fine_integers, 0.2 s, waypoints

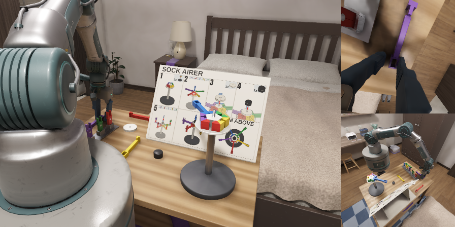R 455 498 14, -4 9 -99, -38 92 10, 31. Camera -121 -410 543, 69 58 -44, 65 -76 1
45471,49840,1412,6003,-30574,-1557,3101

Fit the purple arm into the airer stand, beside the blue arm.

45519,49794,1296,5993,-30582,-1572,1
